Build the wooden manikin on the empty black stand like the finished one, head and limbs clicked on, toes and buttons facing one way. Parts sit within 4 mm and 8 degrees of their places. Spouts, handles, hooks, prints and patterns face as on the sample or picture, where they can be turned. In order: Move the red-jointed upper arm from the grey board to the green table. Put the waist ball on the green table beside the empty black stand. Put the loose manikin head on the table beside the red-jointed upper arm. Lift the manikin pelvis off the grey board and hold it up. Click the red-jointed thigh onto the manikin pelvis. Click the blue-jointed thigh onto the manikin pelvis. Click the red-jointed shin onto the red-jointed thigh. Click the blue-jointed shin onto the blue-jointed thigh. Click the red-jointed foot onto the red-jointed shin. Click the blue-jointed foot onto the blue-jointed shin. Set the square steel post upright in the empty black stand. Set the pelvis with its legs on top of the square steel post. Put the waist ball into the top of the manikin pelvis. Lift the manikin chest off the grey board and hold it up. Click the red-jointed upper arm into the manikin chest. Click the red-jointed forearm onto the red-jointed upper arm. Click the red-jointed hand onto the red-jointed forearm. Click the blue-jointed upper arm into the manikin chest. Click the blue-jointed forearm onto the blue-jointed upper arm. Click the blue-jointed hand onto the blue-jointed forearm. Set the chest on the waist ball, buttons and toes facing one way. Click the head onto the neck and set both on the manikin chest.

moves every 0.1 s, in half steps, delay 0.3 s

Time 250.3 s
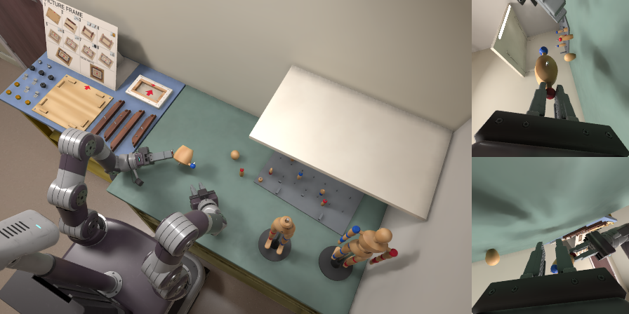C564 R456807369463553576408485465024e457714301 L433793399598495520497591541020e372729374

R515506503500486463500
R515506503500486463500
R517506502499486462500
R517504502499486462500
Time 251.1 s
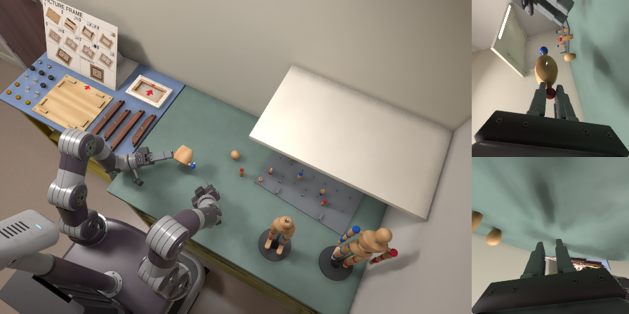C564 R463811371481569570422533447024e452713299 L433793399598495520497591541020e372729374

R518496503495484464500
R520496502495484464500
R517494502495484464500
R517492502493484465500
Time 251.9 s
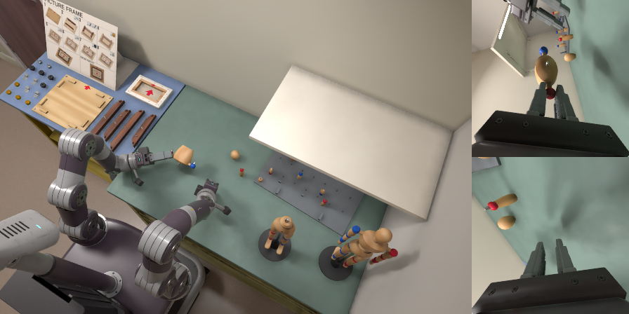C564 R471810372504578563463559429024e447712296 L433793399598495520497591541020e372729374

R516486504491482464500
R518486503489484465500
R517484502489484465500
R517484502487484466500
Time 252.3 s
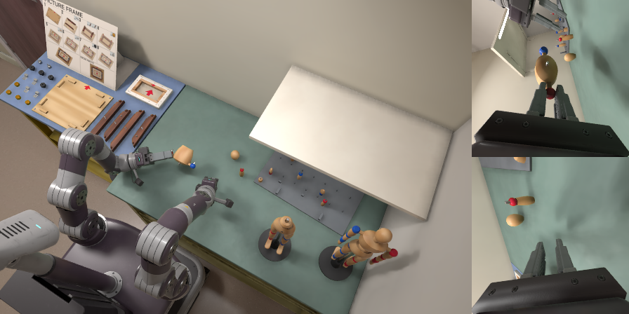C564 R475808373515579559488561422024e446712295 L433793399598495520497591541020e372729374

R518482503487484466500
R516480504485484467500
R516480504485484467500
R516480504485484467500
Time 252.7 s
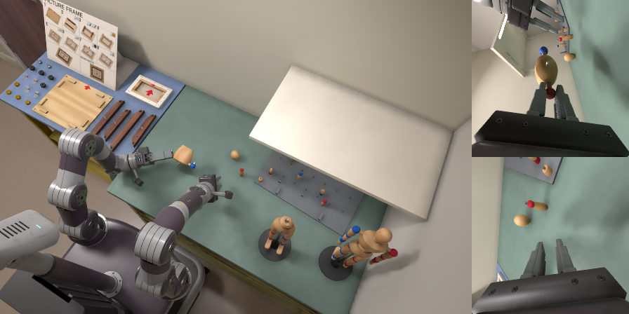C564 R479805374530578555516552416024e445711296 L433793399598495520497591541020e372729374

R516478504485486467511
R517478506483486466500
R517478509483486466500
R520480511483486466500
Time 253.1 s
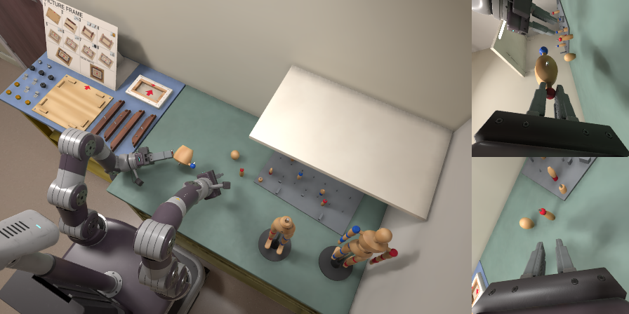C564 R482802375540576551535539415024e445710297 L433793400598495520497591541020e372729374

R523484516482488469500
R530494524485490470500
R534504531488492475500
R529512527494496485500
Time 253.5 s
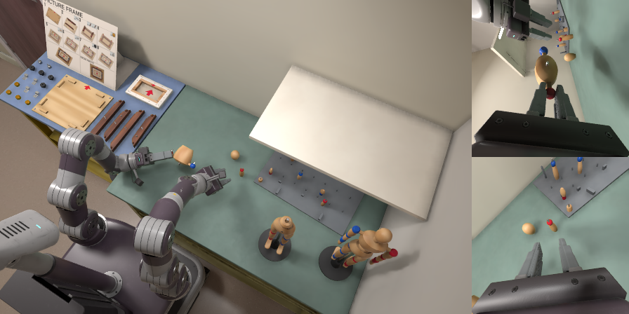C564 R486798377553571547551518416035e444711299 L433793400598495520497591541020e372729374

R522516517499498494500
R510510506
hold
hold
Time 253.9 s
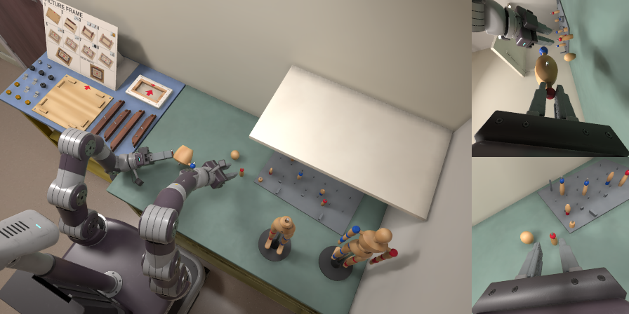C564 R493799383562565543557501418035e446713308 L433793400598495520497591541020e372729374

R499498498500500500500
hold
hold
hold
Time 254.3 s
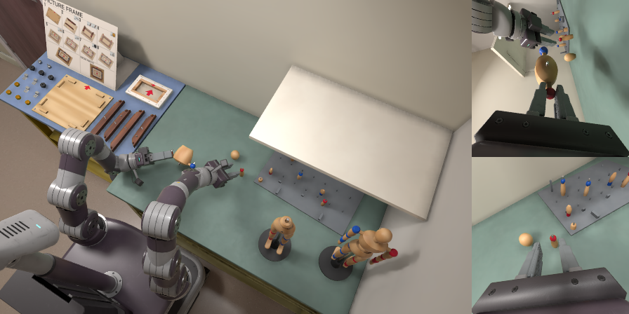C564 R494800384562565544557501418035e447714310 L433793399598495520497591541020e372729374

R510510501
R522522506499500498500
R529530511
R529528511
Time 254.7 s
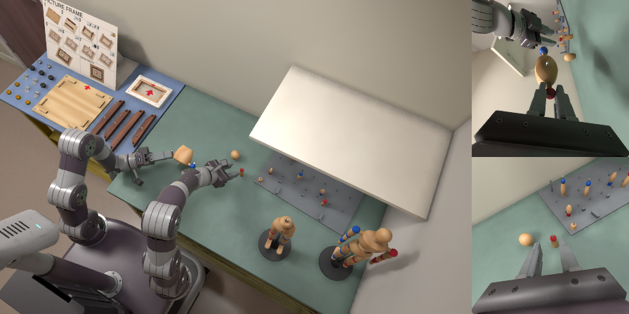C564 R494800384562565544557500418035e447714310 L433793399598495520497591541020e372729374

R527526510
R523520512
R518518511
R511510507
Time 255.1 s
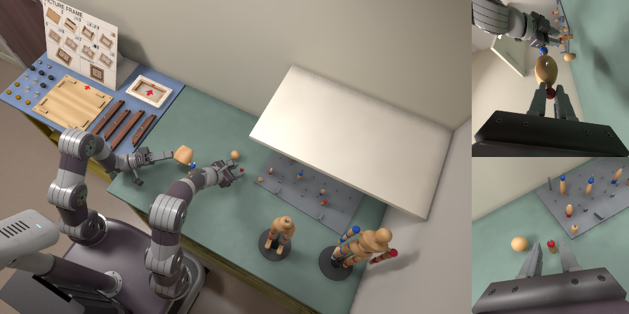C564 R500806387563565543557499418035e450717316 L433793400598495520497591541020e372729374

R505504501
hold
R499498498
R499498498500500500465
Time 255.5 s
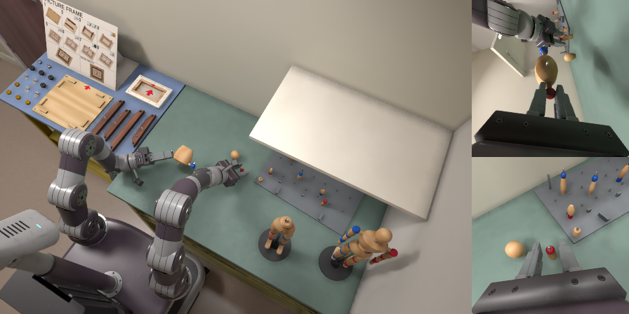C564 R503810389563565543557499418035e453720320 L433793400598495520497591541020e372729374

hold
hold
hold
R499496498
R499486498
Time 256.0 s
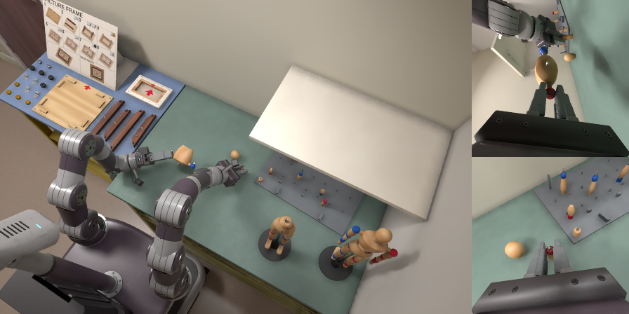C564 R504810389563565543557499418016e453720320 L433793399598495520497591541020e372729374

R499472498
R499462498
R499460498
R499466498
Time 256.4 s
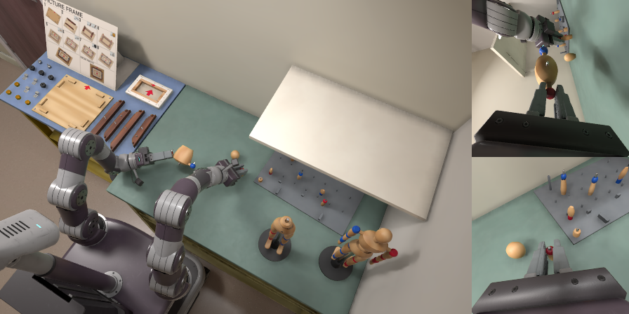C564 R504808389563565544557499418016e453720320 L433793400598495520497591541020e372729374

R499474498
R499484498
hold
hold
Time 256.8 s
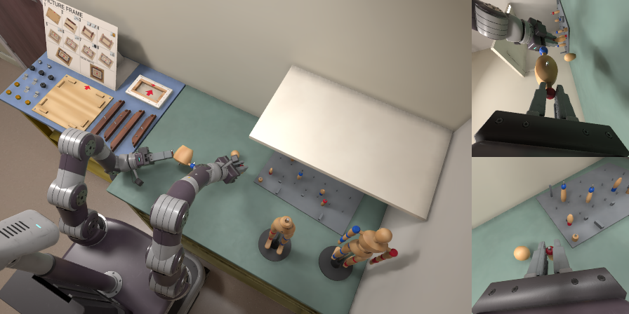C564 R503801389563565543557500418016e451717315 L433793399598495520497591541020e372729374

hold
R501482497 L495492487498506497500
R501464502 L490482471496516493500
R505454516506498503500 L486466455497526490500
R510456533516494507500 L484450445498534489500
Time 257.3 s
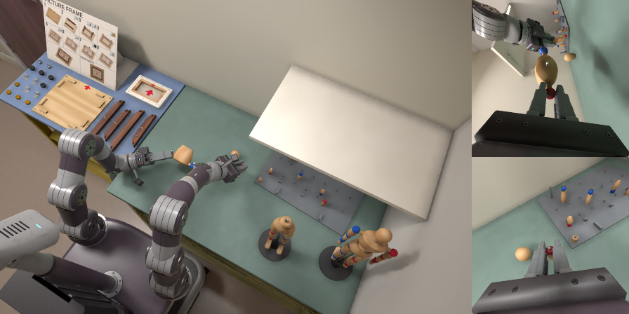C564 R503800389563565543557499418016e451716314 L433793400598495520497591541020e372729374

R507472547524490514500 L485442439501538490500
R496486553528488521500 L485438439502540492500
R483492551527486526500 L484440440504542495500
R476490546524484530500 L482442441507542500500
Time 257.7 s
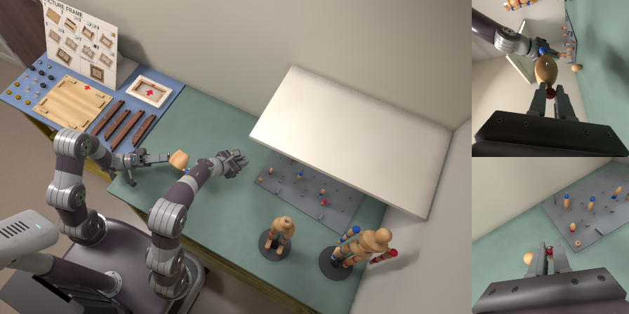C564 R504792393560564548559505419016e451715312 L431787392599489504508592539020e368727373

R467488538521484532500 L482448441509540504500
R461488529517486534500 L480452442511538507500
R457488522514486536500 L480456445513538511500
R454488517510484538500 L479460448514536517500
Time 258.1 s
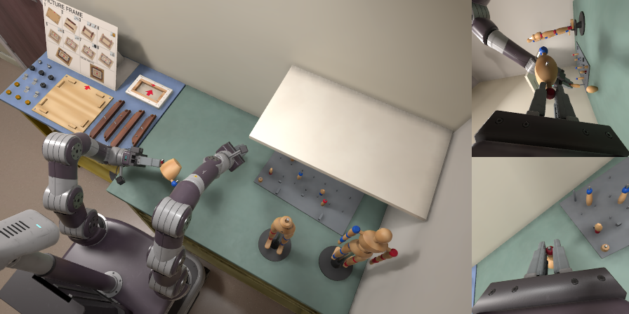C564 R502790404544563564563530428016e454716313 L427775380596487476521591537020e365721365

R450486510506484538500 L483462450517532520500
R449486500501486538500 L486464455517528520500
R447484492497488539500 L490466462518524519500
R447484484492488537500 L496470470517520518500
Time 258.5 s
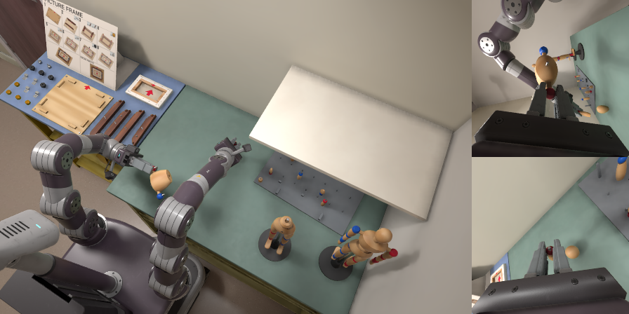C564 R494788409521564574559552438016e455715313 L424766369587499451523589539020e363714354

R447484476487490538500 L505474481512514514500
R447484468483490538500 L508480491507506508500
R448482463479492535500 L507488496504502502500
R450480457477492532500
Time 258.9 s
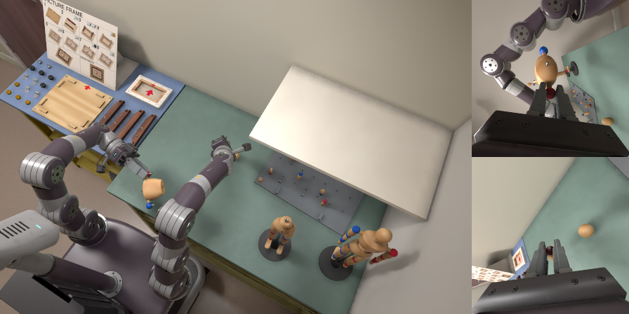C564 R483785408497567574548566442016e456714311 L422759361576518438518587546020e362710343

R452478449474494531500
R454476444470496529500
R456474440467498526500
R459470438466500525500
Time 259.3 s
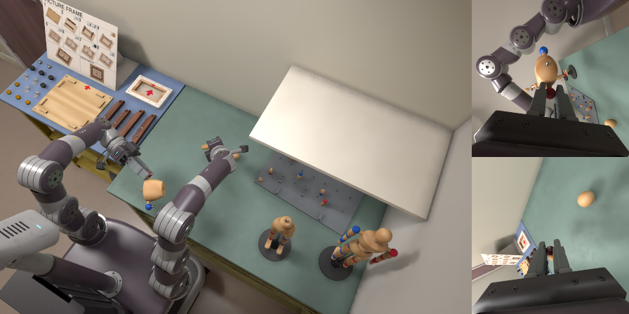C564 R473781401476573564535568435016e455713308 L423757360573523436516586549020e362710340

R462468434464502521500
R463466432463504519500
R461460428461504516500
R460456426461506513500
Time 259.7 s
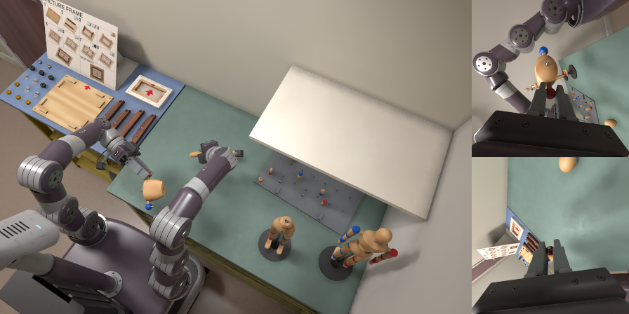C564 R464776390460579547523558422016e453712305 L423757360574523436516586549020e362710340

R456450424459506510500
R450446425460508507500
R443446434467508503500
R441452446476506502500
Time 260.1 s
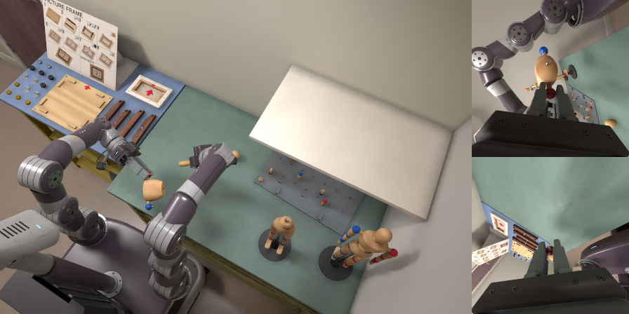C564 R456768376453584527514538409016e450711300 L423757360573523436516586549020e362710340

R450468466485502502500
R465484483
R481494495
hold
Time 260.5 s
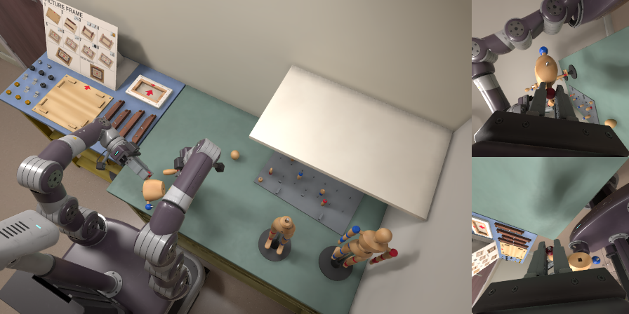C564 R445757363451587511508517402016e446709294 L423757359573523436516586549020e362710340

hold
hold
hold
hold
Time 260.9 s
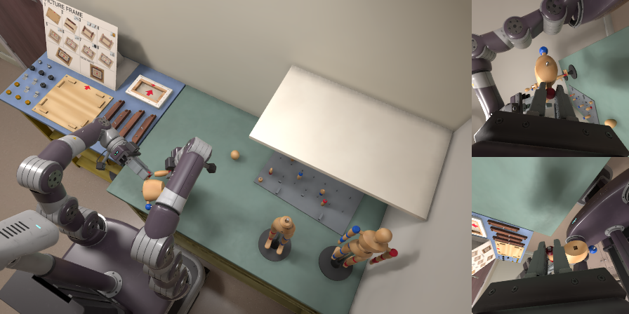C564 R440755361451587508508514401016e444709292 L423757360574523436516586549020e362710340

hold
R498502501
R496506505501500497500
R491506505
R489502502
R487502498
R486502496
R486500496
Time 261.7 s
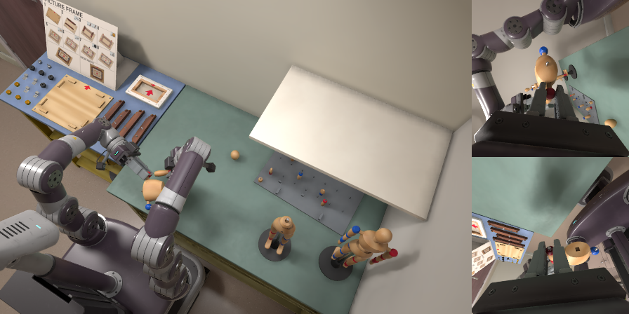C564 R440757362452587508509514401016e444709293 L423757360574523436516586549020e362710340

R489500497
R490500499
hold
hold
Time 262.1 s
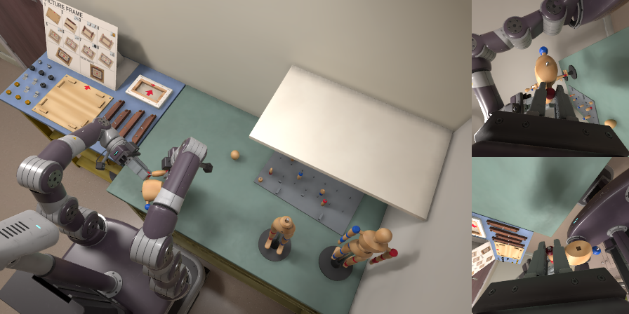C564 R438757362452588508508514401016e444709292 L423757359573523436516586549020e362710341

hold
R501498497
R506496499
R508496498
R508496498
